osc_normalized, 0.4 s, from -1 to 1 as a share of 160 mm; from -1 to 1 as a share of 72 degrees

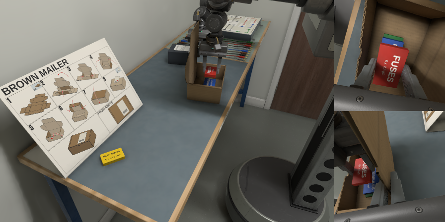R 548 -11 136, -9 82 -57, 99 11 0, 7. L 467 49 96, 0 1 -100, 100 8 0, 47. Base. Camera 339 984 566, 27 -75 -60, -94 -33 -1

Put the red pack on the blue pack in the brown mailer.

[0.000, 0.000, 0.000, 0.000, 0.000, 0.000, 0.99, 0.003, -0.021, -0.268, 0.004, 0.003, 0.001, -0.10, 0.000, 0.000, 0.000]
